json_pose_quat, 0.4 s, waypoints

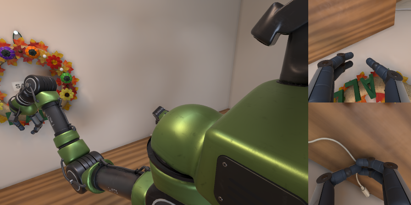R 821 -238 0, 3 -2 -100, -68 73 -3, 0, tips 0 -5 129, 12 1 131, -12 2 131. L 735 508 331, 36 11 -93, 41 87 26, 30, tips 0 24 146, 12 -23 147, -12 -23 146. Base. Camera -67 386 630, 80 -51 -31, -54 -84 -3
{"right": {"position": [0.821, -0.238, 0.000], "rotation": [0.008, -0.368, 0.930, -0.015], "gripper": 0.000, "thumb": [0.000, -0.005, 0.129], "index": [0.012, 0.001, 0.131], "middle": [-0.012, 0.002, 0.131]}, "left": {"position": [0.735, 0.508, 0.331], "rotation": [0.164, 0.233, 0.954, 0.097], "gripper": 0.030, "thumb": [0.000, 0.024, 0.146], "index": [0.012, -0.023, 0.147], "middle": [-0.012, -0.023, 0.146]}, "base": [0.000, 0.000, 0.000]}

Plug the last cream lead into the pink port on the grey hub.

{"right": {"position": [0.769, -0.238, 0.017], "rotation": [0.005, -0.368, 0.930, -0.019], "thumb": [0.000, 0.005, 0.122], "index": [0.012, -0.007, 0.125], "middle": [-0.012, -0.007, 0.125]}, "base": [0.000, 0.000, -0.001]}
